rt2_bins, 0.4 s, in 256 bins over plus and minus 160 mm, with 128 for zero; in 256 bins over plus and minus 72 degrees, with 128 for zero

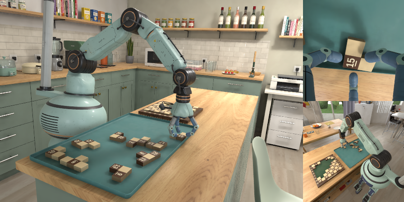R -51 -587 872, 0 -1 -100, 92 -39 0, 46, tips 0 -31 133, 27 15 133, -27 15 133. Base. Camera -940 -890 1245, 87 44 -24, 46 -89 5

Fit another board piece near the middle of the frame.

0 128 128 125 128 128 128 176 128 130 128 126 127 128 130 127 128 128 128 128
